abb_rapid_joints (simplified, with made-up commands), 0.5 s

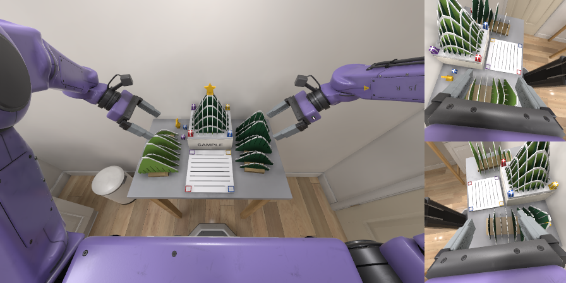R joints 165 26 -2 109 37 -71 92, 461 -215 1132, 0 64 -77, 100 0 0, 94. L joints 156 -12 -24 109 88 -98 74, 461 212 1133, 0 -65 -76, -100 0 0, 94. Torso joints 797. Base. Head 0 54. Camera 123 0 1502, 58 0 -81, 1 -100 0
T_ROB_R: MoveAbsJ [164.6,26.2,-2.0,109.2,36.8,-70.7,91.8], v10, fine, tool0;
T_ROB_R: g_MoveTo 94.0;
T_ROB_L: MoveAbsJ [155.6,-12.0,-24.4,109.0,87.7,-98.1,73.7], v10, fine, tool0;
T_ROB_L: g_MoveTo 94.0;
Set_torso [796.5];
Set_base [0.0,0.0,0.0];
Set_head [0.3,54.5];

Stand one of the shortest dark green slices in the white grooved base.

T_ROB_R: MoveAbsJ [158.7,18.5,-2.0,113.3,32.7,-55.6,88.5], v150, fine, tool0;
T_ROB_R: g_MoveTo 13.2;
T_ROB_L: MoveAbsJ [155.6,-12.1,-24.4,109.0,87.7,-98.1,73.7], v10, fine, tool0;
Set_base [0.1,0.0,0.0];
Set_head [0.5,54.4];
